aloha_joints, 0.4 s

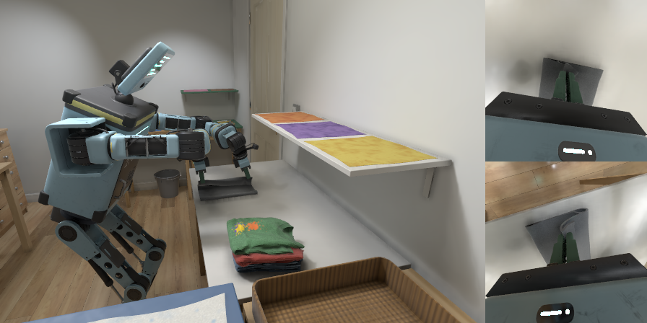R joints 115 3 -103 103 -99 66 -88, 381 104 80, 7 22 -97, -20 96 20, 4. L joints 104 22 -88 83 59 -92 70, 604 150 78, 26 26 -93, 20 -96 -21, 4. Torso joints 423. Base. Camera 540 -1138 598, 3 95 -33, 100 -4 -1
[1.811, 0.391, -1.532, 1.444, 1.034, -1.608, 1.228, 0.04, 2.012, 0.050, -1.797, 1.801, -1.733, 1.148, -1.544, 0.04, 0.423, 0.000, 0.000, 0.000]

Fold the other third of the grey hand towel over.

[1.811, 0.390, -1.532, 1.443, 1.033, -1.608, 1.228, 0.05, 2.011, 0.052, -1.796, 1.802, -1.734, 1.146, -1.545, 0.00, 0.423, 0.000, 0.001, 0.001]
